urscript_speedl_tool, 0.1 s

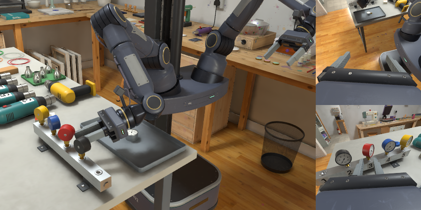R -192 468 737, -87 25 -42, -44 0 90, 29. L 456 329 1107, -67 66 -34, -37 11 92, 110. Camera 545, 2 44 90, 100 -5 0

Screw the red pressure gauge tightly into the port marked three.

speedl(in_tool([-0.008, 0.040, 0.015, 1.13, 0.28, -0.23]), a=5) # right
rq_move(189) # right
speedl(in_tool([0.000, 0.000, 0.000, 0.00, 0.00, 0.00]), a=5) # left
rq_move(0) # left
